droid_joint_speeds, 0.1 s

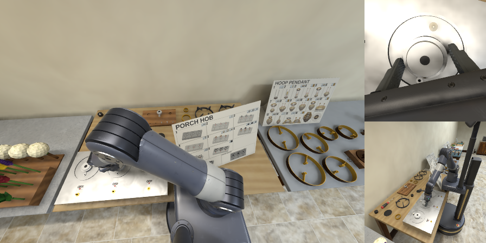R joints -71 54 82 -13 36 52, 257 490 77, 18 10 -98, 49 -87 0, 80. Torso joints 581. Base. Camera 13 149 778, 59 -5 -81, -9 -100 0

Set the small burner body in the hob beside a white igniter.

[0.01, -0.19, 0.01, 0.06, 0.18, -0.08, 0.27, 0.000, 0.000, 0.000, 0.00]
